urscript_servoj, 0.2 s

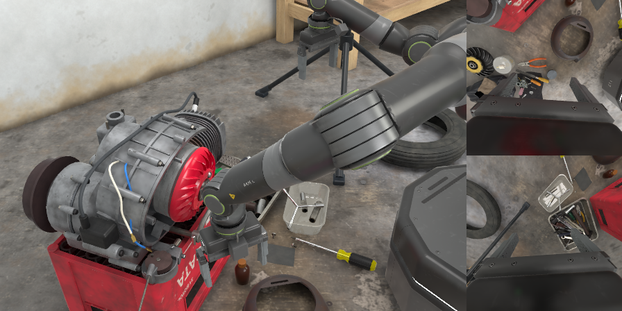R joints 64 -21 55 -3 -116 30, 593 77 481, 0 0 -100, 0 100 0, 110. L joints -44 92 87 105 -48 -34, 235 653 351, 1 -6 -100, -24 -97 6, 110. Torso joints 229. Camera -332 1044 1117, 67 -47 -58, -60 -80 -4
servoj([1.1129, -0.3731, 0.9654, -0.0539, -2.0190, 0.5282]) # right
rq_move(0) # right
servoj([-0.7761, 1.6094, 1.5262, 1.8262, -0.8405, -0.5931]) # left
rq_move(0) # left
set_torso([0.229])

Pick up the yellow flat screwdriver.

servoj([1.1126, -0.3725, 0.9648, -0.0538, -2.0180, 0.5281]) # right
servoj([-0.6418, 1.4419, 1.5987, 1.6271, -0.9660, -0.7174]) # left
rq_move(86) # left
